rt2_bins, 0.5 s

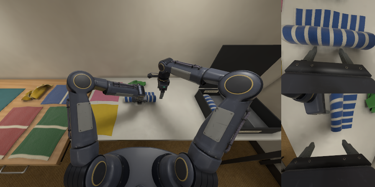R 516 -143 172, 0 0 -100, 100 1 0, 95. L 521 8 41, 34 0 -94, 1 -100 0, 75. Base. Head 0 49. Camera 52 0 686, 66 0 -75, 0 -100 0

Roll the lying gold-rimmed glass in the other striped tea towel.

0 128 128 128 128 128 128 36 143 128 138 128 128 128 82 128 128 128 128 128
